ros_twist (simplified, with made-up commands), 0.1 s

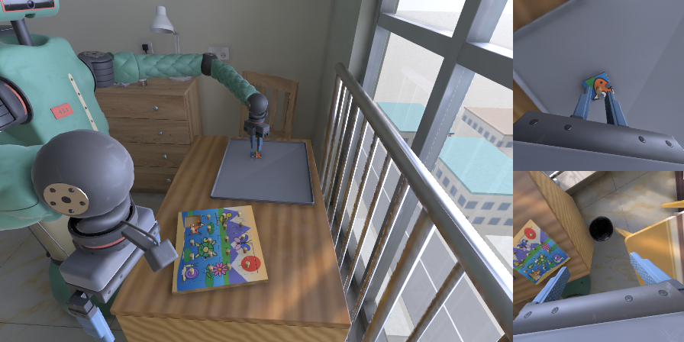R 828 -595 325, 0 0 -100, 0 -100 0, 110. L 762 329 50, 0 0 -100, 91 -42 0, 25. Base. Camera 1053 -780 702, -21 80 -56, 96 26 2

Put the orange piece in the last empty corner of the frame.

right_twist: {linear: {x: 0.000, y: 0.000, z: 0.000}, angular: {x: 0.00, y: 0.00, z: 0.00}}
right_gripper: {position: 0.110}
left_twist: {linear: {x: 0.001, y: -0.003, z: -0.057}, angular: {x: 0.00, y: 0.00, z: 0.00}}
left_gripper: {position: 0.025}
cmd_vel: {linear: {x: 0.000, y: 0.000}, angular: {z: 0.00}}
